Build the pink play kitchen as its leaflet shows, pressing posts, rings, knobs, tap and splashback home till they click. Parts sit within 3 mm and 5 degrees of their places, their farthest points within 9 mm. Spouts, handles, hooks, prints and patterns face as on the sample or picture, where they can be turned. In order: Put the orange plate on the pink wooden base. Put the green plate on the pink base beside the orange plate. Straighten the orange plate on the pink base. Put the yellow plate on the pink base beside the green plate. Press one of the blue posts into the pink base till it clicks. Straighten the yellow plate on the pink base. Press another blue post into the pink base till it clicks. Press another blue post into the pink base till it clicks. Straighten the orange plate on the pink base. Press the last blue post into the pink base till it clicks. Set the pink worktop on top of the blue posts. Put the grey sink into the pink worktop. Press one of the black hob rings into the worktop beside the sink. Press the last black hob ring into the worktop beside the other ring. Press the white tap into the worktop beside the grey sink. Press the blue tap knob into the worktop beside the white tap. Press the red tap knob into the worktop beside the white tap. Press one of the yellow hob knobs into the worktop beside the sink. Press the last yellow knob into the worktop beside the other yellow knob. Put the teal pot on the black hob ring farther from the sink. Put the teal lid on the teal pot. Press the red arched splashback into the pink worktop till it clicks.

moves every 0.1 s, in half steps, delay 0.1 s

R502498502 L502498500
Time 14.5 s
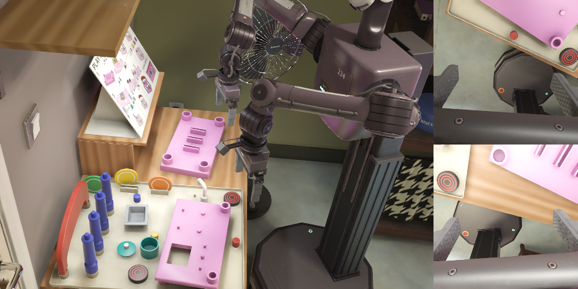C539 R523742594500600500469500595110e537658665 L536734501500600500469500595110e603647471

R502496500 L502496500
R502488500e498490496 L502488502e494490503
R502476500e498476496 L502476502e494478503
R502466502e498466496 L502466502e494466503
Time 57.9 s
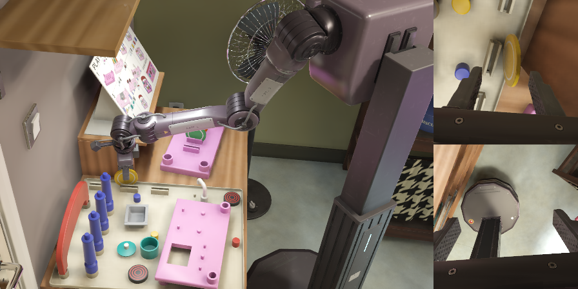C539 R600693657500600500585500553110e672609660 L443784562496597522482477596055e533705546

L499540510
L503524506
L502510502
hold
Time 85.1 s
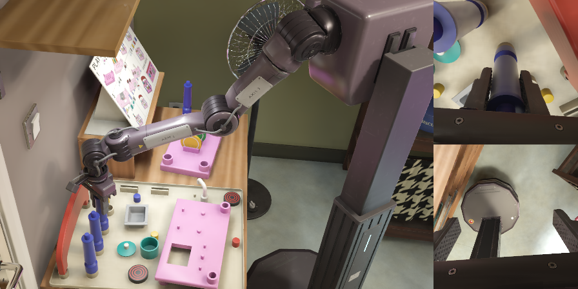C539 R600693657500600500585500553110e672609660 L431779514501600500425500566031e516697529

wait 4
L506496501
hold
hold
hold
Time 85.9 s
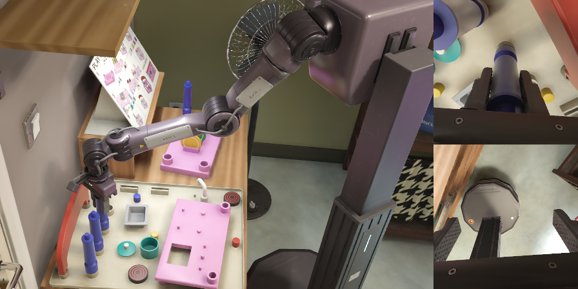C539 R600693657500600500585500553110e672609660 L432779515500600500425500566031e517697529

L502478500
L504460502
L517450508500502500500
L534448521500506500500
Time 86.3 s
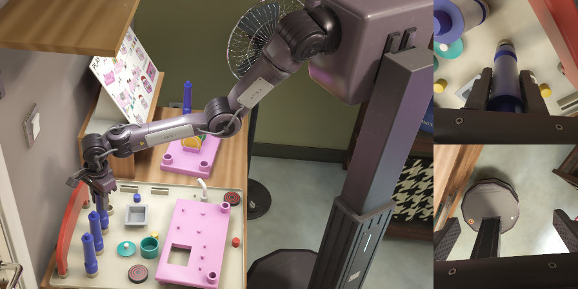C539 R600693657500600500585500553110e672609660 L432774515500600500425500567031e518698529

L556450537500512500500
L573452551500516500500
L584458560500516498500
L587464562502518498500
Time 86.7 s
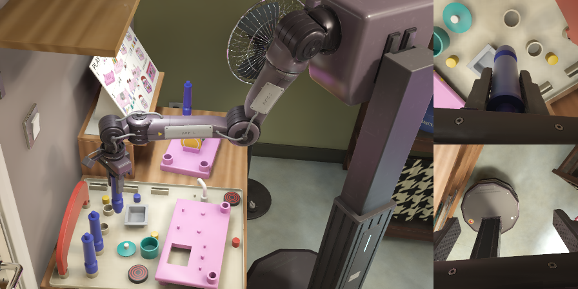C539 R600693657500600500585500553110e672609660 L445763524500600500432500573031e533706531

L585470564502518498500
L583472566500518498500
L583474568500518498500
L583478570500520498500
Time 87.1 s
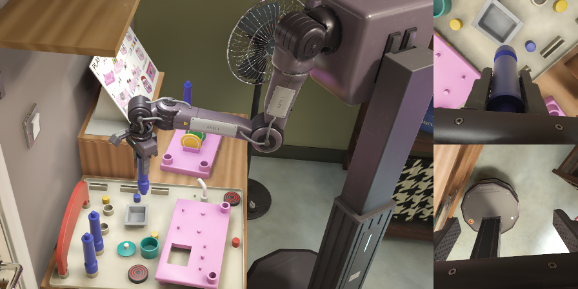C539 R600693657500600500585500553110e672609660 L463756539501600500443501582031e550711531

L582482574500520498500
L578484577502520500500
L576488579502520500500
L572492581500520500500
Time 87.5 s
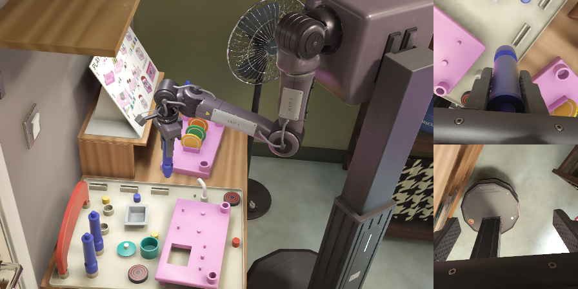C539 R600693657500600500585500553110e672609660 L478753553501600500454501589031e563711528

L567494584500520500500
L565496586502520498500
L561500588502520498500
L557502591500520500500
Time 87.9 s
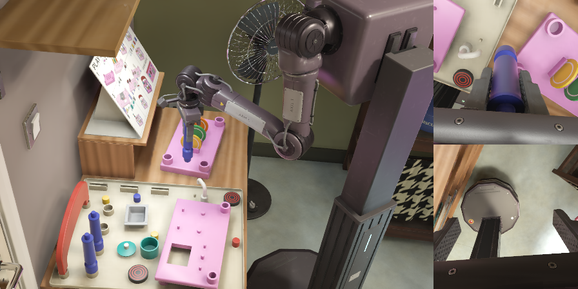C539 R600693657500600500585500553110e672609660 L495751574501600499470501595031e568711524

L554504593500520500500
L550504594500520500500
L546506596500520500500
L544508598500520498500
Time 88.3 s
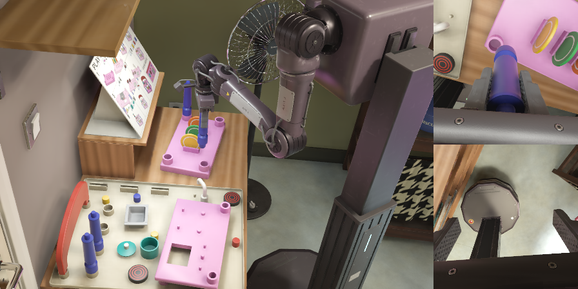C539 R600693657500600500585500553110e672609660 L507753595501600498485502599031e563711525

L540508598500520498500
L538510599502518500500
L534512601502518500500
L530514601502518500500
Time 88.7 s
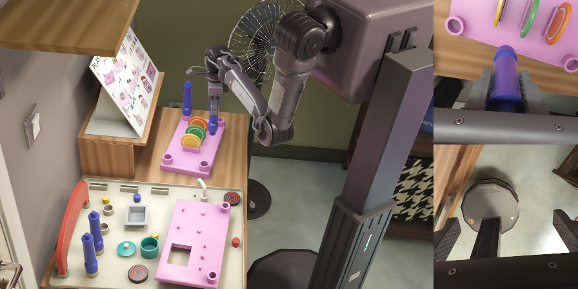C539 R600693657500600500585500553110e672609660 L515755618501600498499502600031e556711537

L526516602502518502500
L524518600504518502500
L522516596504518500500
L519516587504516500500
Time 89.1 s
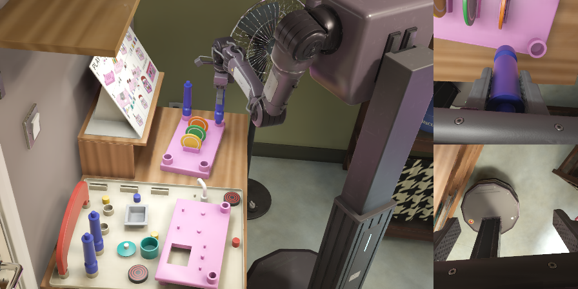C539 R600693658500600500585500553110e672609660 L521760641500600498513502599031e552708554

L512512563504512502500
L506508538
L502502516502502500500
hold
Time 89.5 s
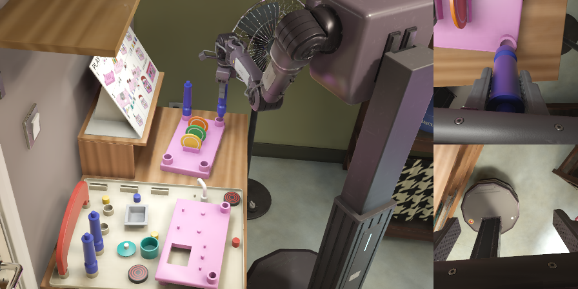C539 R600693658500600500585500553110e672609660 L524762654500600500520500598031e551703566

L500498496
hold
hold
hold
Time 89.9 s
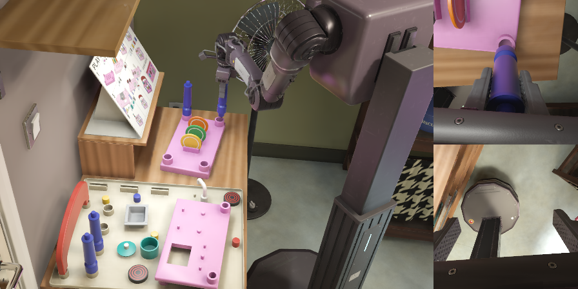C539 R600693657500600500585500553110e673609660 L524762654500600500521500598031e551703567

L498500496
L495500494
hold
hold
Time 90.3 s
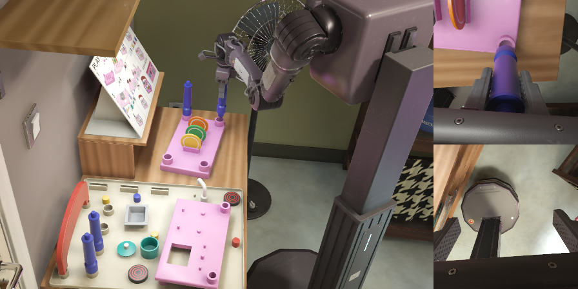C539 R600693658500600500585500553110e672609660 L523762654500600500521500598031e551703567

hold
L498508498
L496518498
L496524498
L498526498
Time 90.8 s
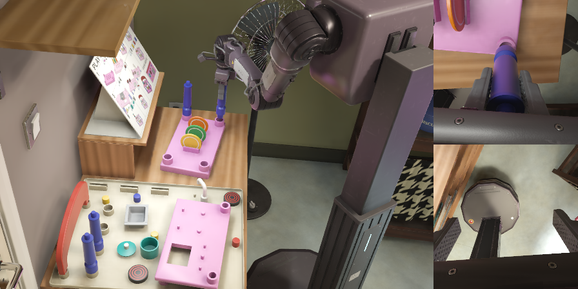C539 R600693657500600500585500553110e672609660 L523764654500600500521500598031e551703567

L500524498
L500522498
L500518496
L500512496
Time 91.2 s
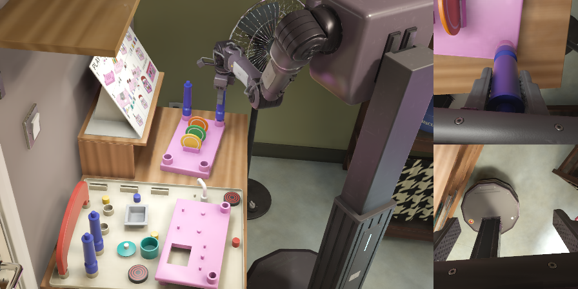C539 R600693658500600500585500553110e672609660 L522770654500600500521500598031e551702568

L502514496
L500518496
L501526494
L501532494
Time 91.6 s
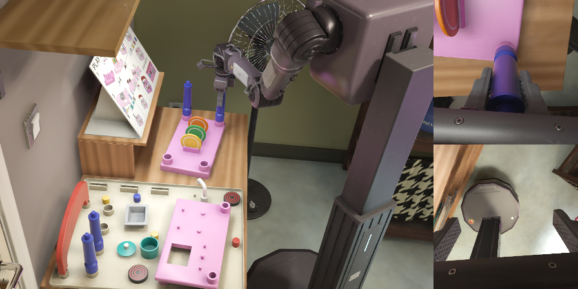C539 R601693657500600500585500553110e672609660 L522772654500600500521500598031e551701569

L501534494
hold
hold
hold
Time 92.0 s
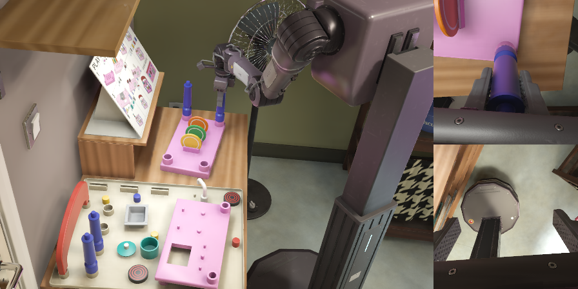C539 R601693657500600500585500553110e672609661 L522772654500600500521500598031e550701570

L499516494
L500500496500500500512
L500498498
hold
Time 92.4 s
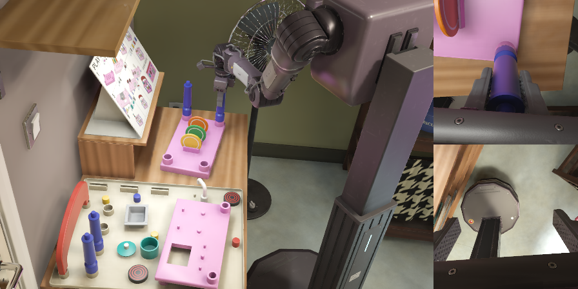C539 R600694658500600500585500553110e672609660 L522772654500600500521500598031e551702569

hold
hold
L502496496
L502494496
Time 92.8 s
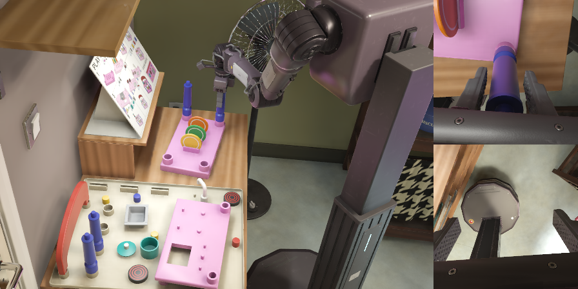C539 R600693658500600500585500553110e672609660 L522772654500600500521500598043e551702569

L500480496
L500458496
L500432496
L497418492500500500511
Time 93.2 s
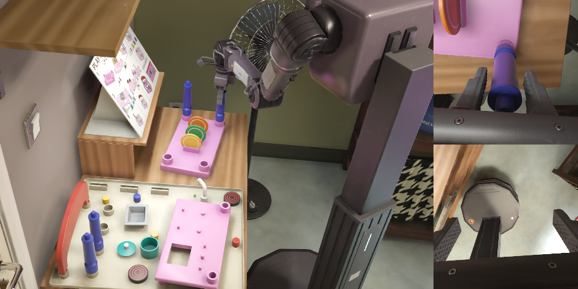C539 R600693658500600500585500553110e673609660 L522768654500600500521500598043e551702568

L487420475502496500500
L474434456502490500500
L457454432500484502500
L443472413500482504500
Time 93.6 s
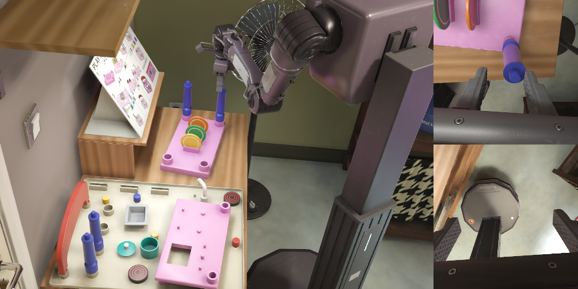C539 R600693658500600500585500553110e672609660 L520751649500600501517499598043e550704563

L438484404502480504500
L438492404502480504500
L442500403500480504500e507512447
L442502403498480502500
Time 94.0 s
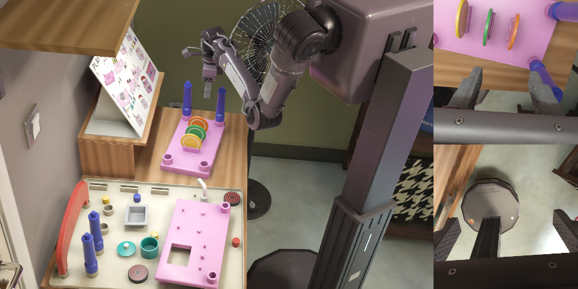C539 R600693657500600500585500553110e672609660 L508747632497600503504498600054e549709549

L442506403498480502500
L442508403500480504500
L442508403500482504500
L444508403498482504500
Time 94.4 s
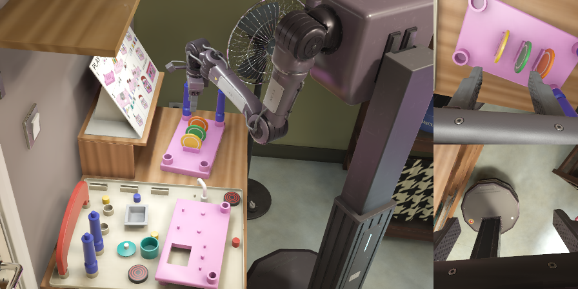C539 R600693657500600500585500553110e672609660 L494748609494600502487497599054e552711538

L446510403498482502500
L446512403498480502500
L446512403498480504500
L446510403498482504500
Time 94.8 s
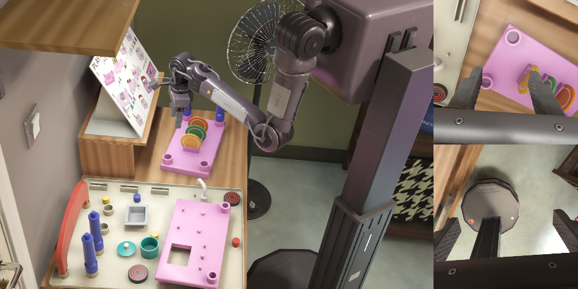C539 R600693657500600500585500553110e672609660 L481750587492600500473498596054e555711531

L446508403498482502500
L446508401496482502500
L446508401496482502500
L448506401498482502500
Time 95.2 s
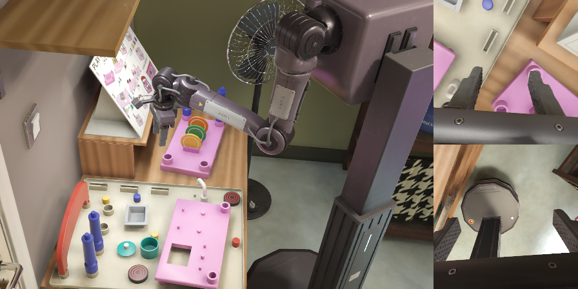C539 R600693657500600500585500553110e672609660 L470752569491600498462498592054e555711529

L450506401498480502500
L450504401498480502500
L448502401498482504500
L450502401496482502500
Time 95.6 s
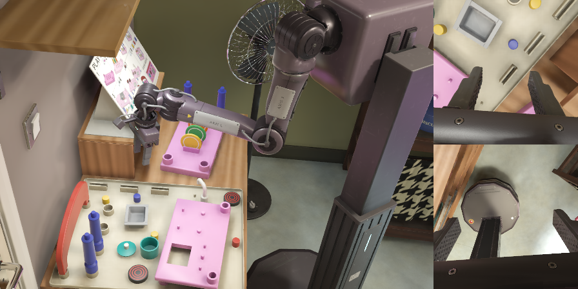C539 R600693657500600500585500553110e672609660 L457754544490599495447499585054e551711529

L452502400496482502500
L450502401498482502500
L452502400498484502500
L452500400498484502500
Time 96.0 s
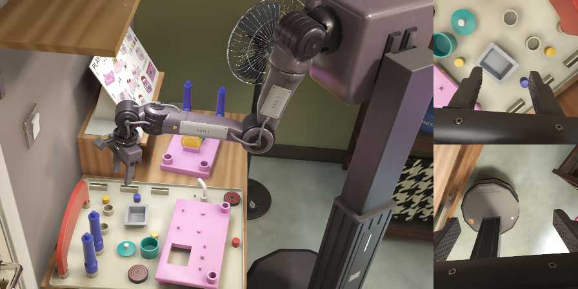C539 R600693657500600500585500553110e672609660 L445755522489599492436499577054e541709527

L454500406498484500500
L461500415498486500500
L472500437498490502500
L484498459498494502500
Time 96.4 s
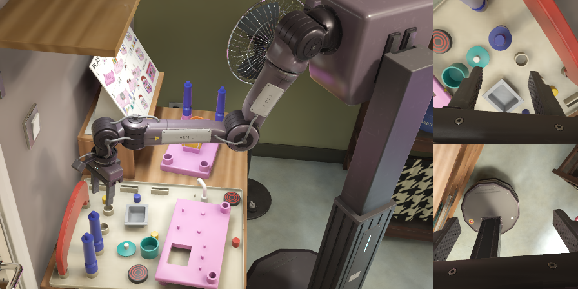C539 R600693657500600500585500553110e672609660 L435756501491599490427500569054e529704523

L494496481
hold
hold
hold
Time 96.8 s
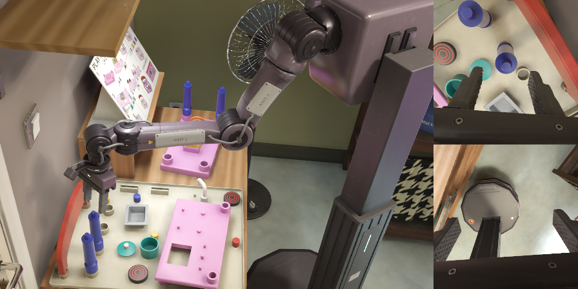C539 R600693657500600500585500553110e672609660 L432756496490599489425500567054e526702521

hold
hold
L504498502
L506498501
hold
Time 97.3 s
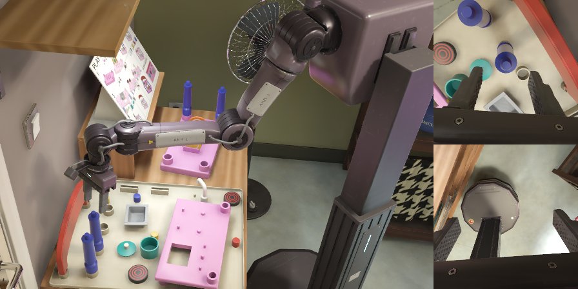C539 R600693657500600500585500553110e672609660 L433756496490599489425500567054e526702521

hold
hold
L500514498
L498532496
L495552494
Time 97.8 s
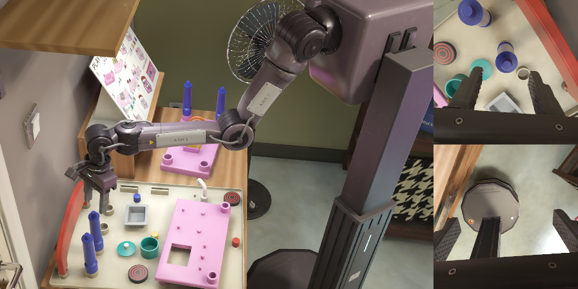C539 R600693657500600500585500553110e672609660 L433757496490599489425500567054e526702521

L495564492
L497568492
L495560492
L499546494
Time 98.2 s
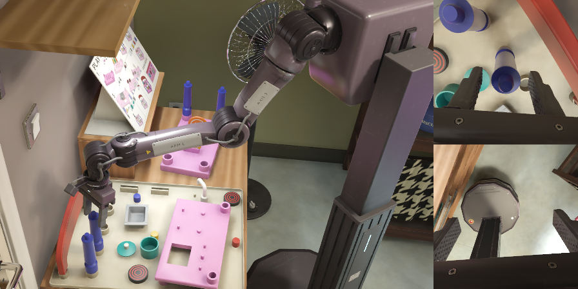C539 R600693657500600500585500553110e672609660 L431771495490599489426500567054e523700522

L502528496
L502512498
L502500500
hold
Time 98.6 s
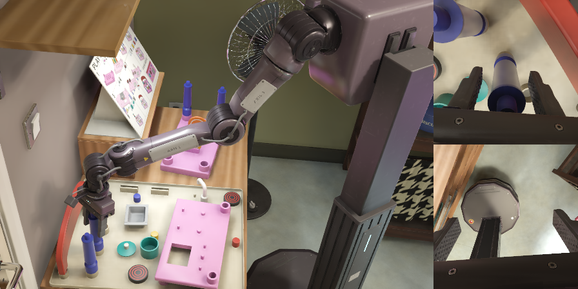C539 R600693657500600500585500553110e672609660 L430779494490599489425500567054e520698521

L504498500500500500466
hold
hold
L502496500
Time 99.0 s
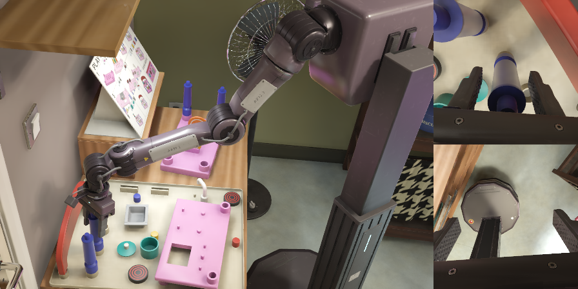C539 R600693657500600500585500553110e672609660 L431779494490599489425500567054e520698521

L502496500
hold
hold
hold
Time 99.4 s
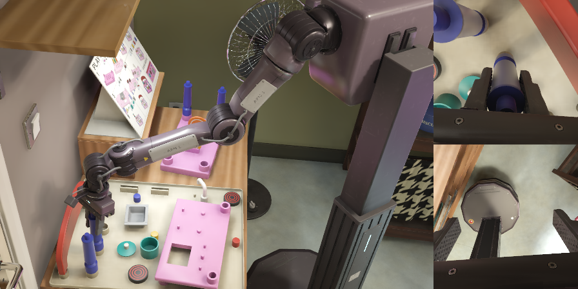C539 R600693657500600500585500553110e672609660 L430779494490599489425500567031e520698521

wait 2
L502482500
L502466500
L509464507500502500500
L516472520500504500500
